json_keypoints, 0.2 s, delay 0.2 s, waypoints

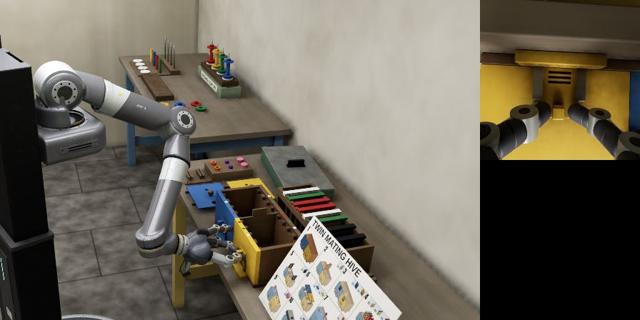R 416 -392 70, 89 -30 -34, 32 95 0, 18, tips 0 -22 175, 30 95 176, 0 19 178, -30 95 176. Base. Camera -535 -1441 1083, 60 67 -44, 76 -64 6
{"arm": {"points": [309.2, -355.2, 110.7, 410.0, -409.3, 69.8, 422.1, -373.8, 69.9], "thumb": [0.0, -21.9, 175.2], "index": [30.3, 94.8, 175.8], "middle": [0.0, 18.9, 177.9], "ring": [-30.3, 94.9, 176.0]}, "base": [0.0, 0.0, 0.000]}

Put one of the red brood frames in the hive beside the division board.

{"arm": {"points": [296.5, -308.6, 139.3, 391.9, -369.7, 95.1, 405.3, -333.3, 90.9], "thumb": [0.0, -23.4, 175.2], "index": [30.3, 112.7, 166.5], "middle": [0.0, 19.9, 177.9], "ring": [-30.3, 112.6, 166.6]}, "base": [-0.1, 0.0, -0.001]}
